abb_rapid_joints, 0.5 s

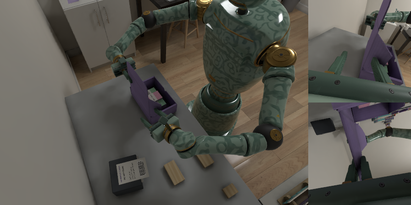R joints 91 32 -89 62 -22 74 59, 620 -58 160, -4 100 0, -100 -4 -1, 8. L joints 80 45 -65 76 -60 65 -90, 633 147 143, 20 -93 -30, -98 -20 -2, 60. Torso joints 240. Base. Camera 780 513 799, -24 -52 -82, -89 46 -3
T_ROB_R: MoveAbsJ [90.5,32.3,-89.1,62.3,-22.0,73.6,58.5], vmax, fine, tool0;
T_ROB_R: g_MoveTo 8.4;
T_ROB_L: MoveAbsJ [80.2,45.3,-64.7,76.0,-60.2,65.3,-89.8], vmax, fine, tool0;
T_ROB_L: g_MoveTo 60.1;
Set_torso [239.7];
Set_base [0.0,0.0,0.0];

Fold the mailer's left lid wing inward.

T_ROB_R: MoveAbsJ [90.3,33.0,-88.7,63.4,-21.1,71.0,59.3], vmax, fine, tool0;
T_ROB_R: g_MoveTo 0.0;
T_ROB_L: MoveAbsJ [83.8,37.4,-67.2,67.2,-61.9,77.3,-99.1], vmax, fine, tool0;
T_ROB_L: g_MoveTo 66.8;
Set_base [0.1,0.1,0.0];
